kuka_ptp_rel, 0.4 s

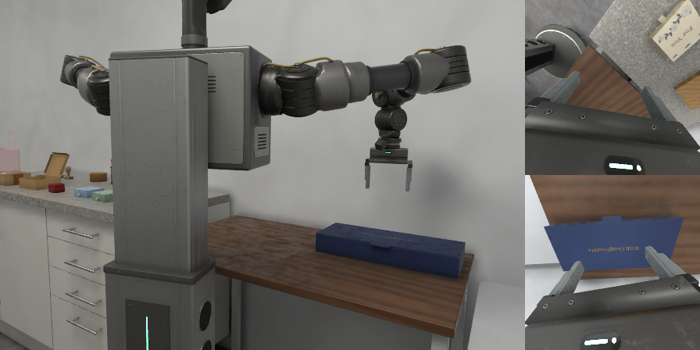R joints 116 67 -123 111 -79 6 138, 431 -479 245, 0 0 -100, 11 99 0, 110. L joints 118 56 -122 128 -74 7 83, 410 370 256, 0 0 -100, 96 26 0, 110. Torso joints 804. Base. Camera -836 -440 420, 95 28 -12, 28 -96 2

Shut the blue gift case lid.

END
